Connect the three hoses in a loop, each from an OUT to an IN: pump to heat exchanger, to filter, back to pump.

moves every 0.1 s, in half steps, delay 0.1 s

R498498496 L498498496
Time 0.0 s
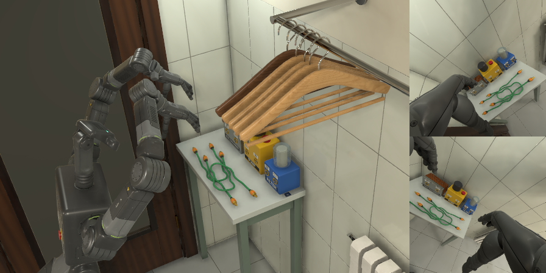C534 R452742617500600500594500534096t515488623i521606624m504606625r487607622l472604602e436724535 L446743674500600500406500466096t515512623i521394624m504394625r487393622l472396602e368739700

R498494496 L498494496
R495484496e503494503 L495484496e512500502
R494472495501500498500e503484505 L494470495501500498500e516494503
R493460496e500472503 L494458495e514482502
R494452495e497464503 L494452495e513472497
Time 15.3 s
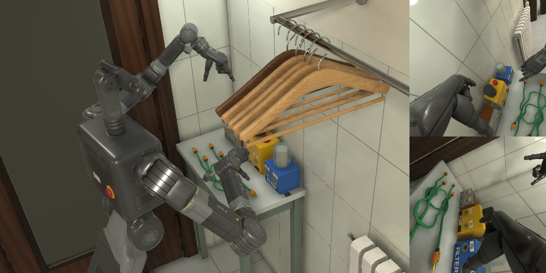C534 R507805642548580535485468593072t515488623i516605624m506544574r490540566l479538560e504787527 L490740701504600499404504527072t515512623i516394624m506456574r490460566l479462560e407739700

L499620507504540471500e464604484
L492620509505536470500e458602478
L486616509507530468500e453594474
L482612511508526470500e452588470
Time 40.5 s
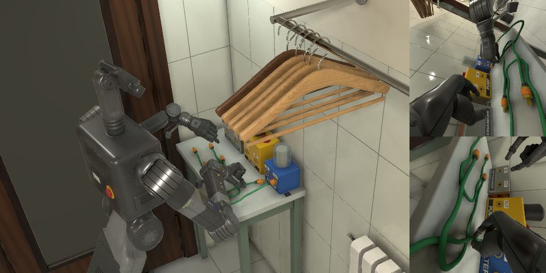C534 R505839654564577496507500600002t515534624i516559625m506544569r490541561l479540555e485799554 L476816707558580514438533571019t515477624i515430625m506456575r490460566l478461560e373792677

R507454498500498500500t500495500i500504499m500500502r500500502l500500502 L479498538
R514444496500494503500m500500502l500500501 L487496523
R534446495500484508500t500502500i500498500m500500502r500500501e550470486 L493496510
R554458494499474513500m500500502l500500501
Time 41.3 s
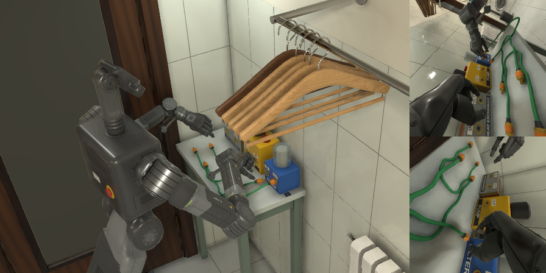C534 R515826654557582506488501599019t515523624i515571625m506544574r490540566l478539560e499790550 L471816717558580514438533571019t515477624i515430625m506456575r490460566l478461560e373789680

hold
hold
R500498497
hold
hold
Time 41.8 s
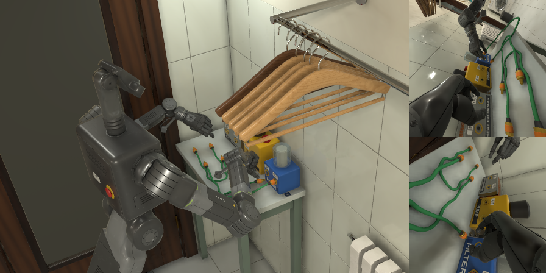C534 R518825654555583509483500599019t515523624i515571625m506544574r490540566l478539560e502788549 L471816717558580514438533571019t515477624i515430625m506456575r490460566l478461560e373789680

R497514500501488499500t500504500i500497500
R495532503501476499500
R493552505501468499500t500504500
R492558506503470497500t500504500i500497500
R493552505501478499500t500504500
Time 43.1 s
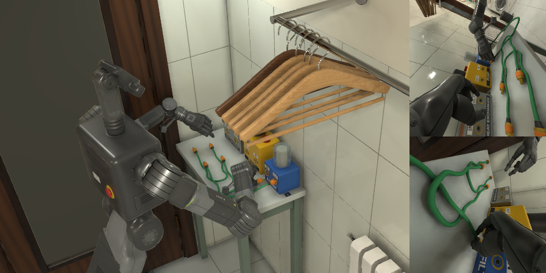C534 R517839657553582523460500592002t515535624i516562625m506544574r490540566l478539560e502787547 L471816717558580514438533571019t515477624i515430625m506456575r490460566l478461560e373789680

Rt500499500
Rt500504498i500497499
Rt501513495i502489496m500500498r500500498l501500498
Rt502519493i503486494m500500497r500500497
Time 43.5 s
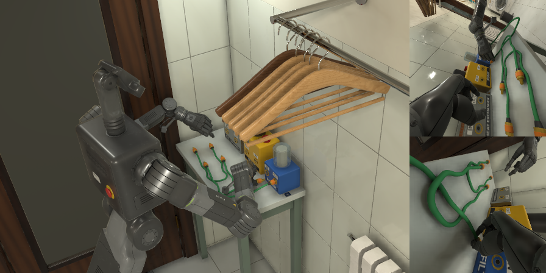C534 R517839657553582523460500592001t515536625i516559625m506544574r490540566l478539560e502788547 L471816717558580514438533571019t515477624i515430625m506456575r490460566l478461560e373789680

Rt501511497i501492497l501500497
Rm500500497r500500497l501500497
Rm500500497r500500497
Rm500500497r500500497l500500498
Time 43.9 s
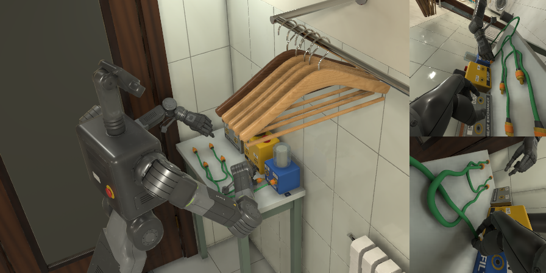C534 R517839657553582523460500592000t515538624i516559625m506544571r490540563l479539557e502788547 L471816717558580514438533571019t515477624i515430625m506456575r490460566l478461560e373789680

Rm500500497r500500497l500500498
Rt501509497
Rt501505498i501494498m500499500r499500500l501500500
Rt500498500i500499500m500500502r499500504l500500502
Rt500493500i500503500l500500505
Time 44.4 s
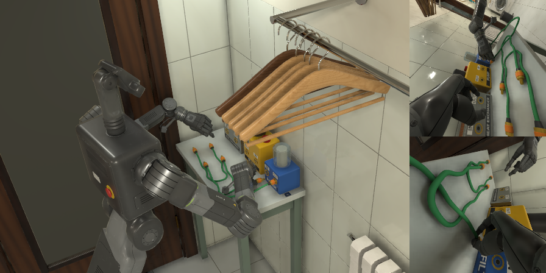C534 R517839657553582523460500592000t515538624i516559625m507544568r490540560l479539554e502788547 L471816717558580514438533571019t515477624i515430625m506456575r490460566l478461560e373789680

Rt500493501i500503501m500500502r500499503
Ri499503501m500500502r500500502
Rt500498500m500500502r500500502l500500502
Rm500500502l500500501
Rm500500502
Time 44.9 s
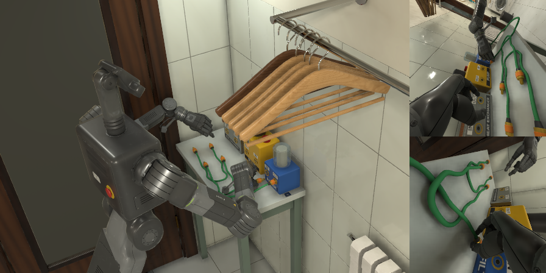C534 R517839657553582523460500592007t515531624i515563626m507544571r490540565l479539559e502787547 L471816717558580514438533571019t515477624i515430625m506456575r490460566l478461560e373789680

Rm500500502r500501501
Ri500499499m499500502
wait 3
Rt500504500i500497500
hold
Rt500504500
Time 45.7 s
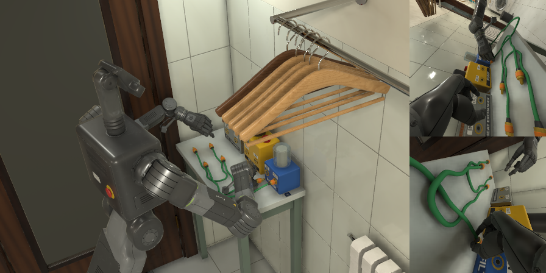C534 R517839657553582523460500592004t515533624i515561625m506544574r490540566l478539560e502787547 L471816717558580514438533571019t515477624i515430625m506456575r490460566l478461560e373789680

Rt500504500i501496500
Rt500504500
Rt500501500i500499500
Rt501509497i501492497m500500499r500500499l500500499
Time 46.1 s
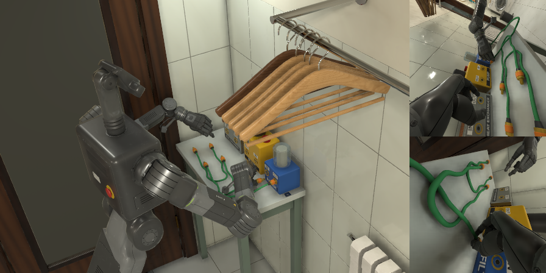C534 R517839657553582523460500592001t515536625i516559626m506544574r490540566l478539560e502787547 L471816717558580514438533571019t515477624i515430625m506456575r490460566l478461560e373789680

Rt502517493i503484493m501500497r500500497l501500497
Rt501512495i502488495
Rt500510497i501490497m500500497r500500497
Rm500500497r500500497l501501497
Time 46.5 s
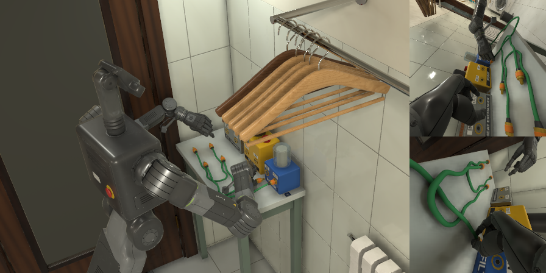C534 R517839657553582523460500592000t516537624i517558625m507544571r490540563l479539557e502787547 L471816717558580514438533571019t515477624i515430625m506456575r490460566l478461560e373789680

Rm500500497
Rt501510497m500500497r500500497
Rm500500497r500501497l500500498
hold
Rt501511497m500500497r500501497l500500498
hold
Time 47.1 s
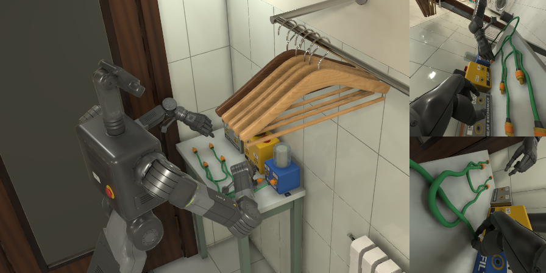C534 R517839656553582523460500592000t515537624i516558625m507544566r490541558l479540553e502788547 L471816717558580514438533571019t515477624i515430625m506456575r490460566l478461560e373789680

Rm500500497r500501498l500501498
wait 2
R491490495t501513495i502486495m500501499r499502499l500501500
R481478491t501514495
R468458490
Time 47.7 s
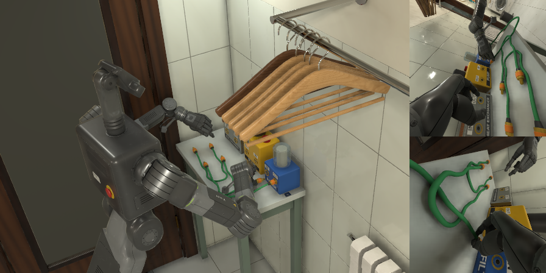C534 R516839656553582523460500592000t515537624i516558625m507544563r490542556l478541551e502788547 L471816717558580514438533571019t515477624i515430625m506456575r490460566l478461560e373789680

R460444496
R457446524500498500500
R460458550500496500500
R469472561
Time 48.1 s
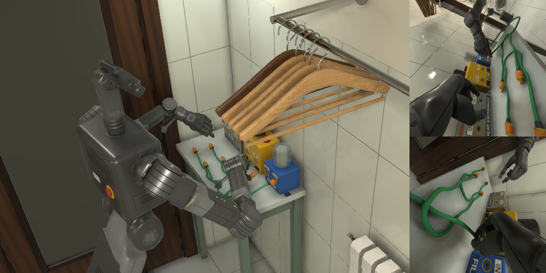C534 R509830657552582523460500592000t515537624i516558625m507545563r490543556l478542551e502788547 L471816717558580514438533571019t515477624i515430625m506456575r490460566l478461560e373789680

R476484554500498500500
R484490539t502517494i503483494
R489494525500498500500t502515494i503485494
R495494509t502519493i503482493
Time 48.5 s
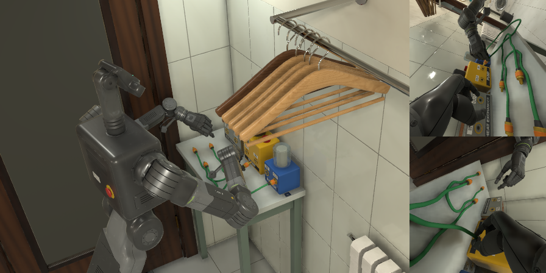C534 R504827668552582523458500591000t515537624i516557625m507545563r490543556l478542551e500787558 L471816718558580514438533571019t515477624i515430625m506456575r490460566l478461560e373789680

Rt501514495i502486495
R499496499503500500500
hold
R500498497
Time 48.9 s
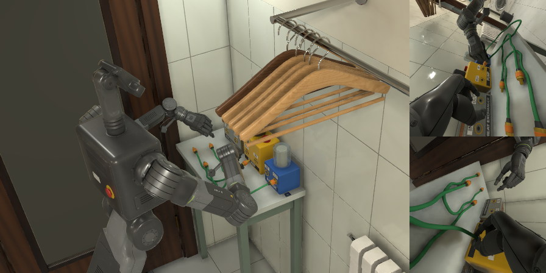C534 R504826669552582524458500591000t515537624i516557625m507545563r490543556l478542551e500786560 L471816717558580514438533571019t515477624i515430625m506456575r490460566l478461560e373789680

R500498497500500500500
hold
hold
R516498501492504515500
R530498503486506528500
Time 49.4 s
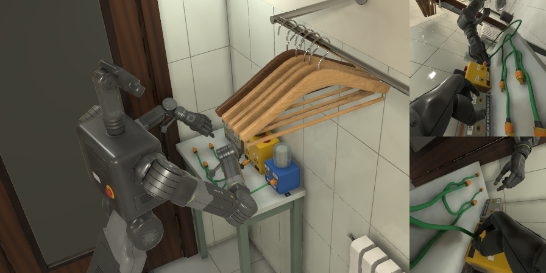C534 R504827670552582524458500591000t515537624i516557625m507545563r490543556l478542551e499786559 L471816717558580514438533571019t515477624i515430625m506456575r490460566l478461560e373789680

R539496505486506530500t502516495i503484494
R530498503490504523500t502519493i503482492
R520498502t503522492i504479491
R514498502t503520492i504480492
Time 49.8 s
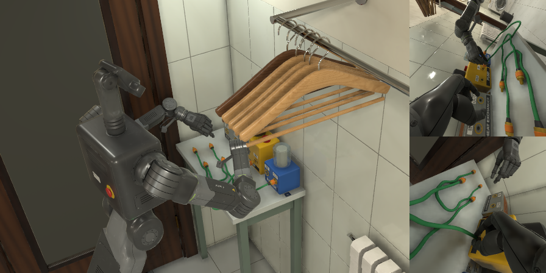C534 R510827670537592515461501592000t515538624i516557625m507545563r490543556l478542551e502781564 L471816717558580514438533571019t515477624i515430625m506456575r490460566l478461560e373789680

R507496501501500501500t502514495i503486495
R503496500
hold
Rt502514495i500485494
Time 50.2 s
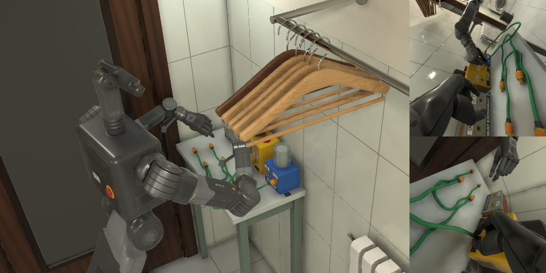C534 R511827671536592515461500592000t514539624i518556625m507545563r490543556l478542551e503780565 L471816717558580514438533571019t515477624i515430625m506456575r490460566l478461560e373789680

Rt503518493i501483492
Rt503515495i501486494
Rt503518493i502483493
Rt504521492i504480492
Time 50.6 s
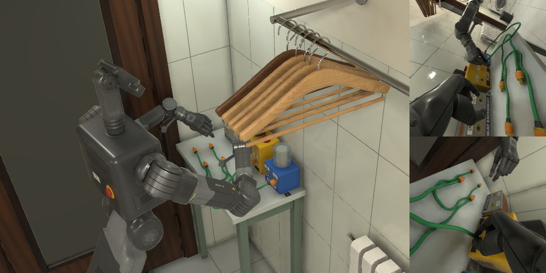C534 R511827671536592515461500592000t513539624i516556625m507545563r490543556l478542551e503780565 L471816717558580514438533571019t515477624i515430625m506456575r490460566l478461560e373789680

Rt504524490i504477490
R503496500t505528487i505473486
R505498507t506530486i506472485
R508500510
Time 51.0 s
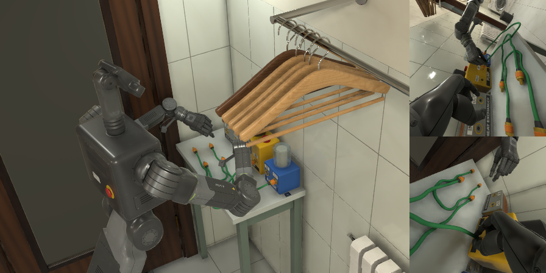C534 R511827671536592515461500592000t514539624i517555625m507545563r490543556l478542551e503780565 L471816717558580514438533571019t515477624i515430625m506456575r490460566l478461560e373789680

R508500510t505529486
R507498507
hold
R509496502
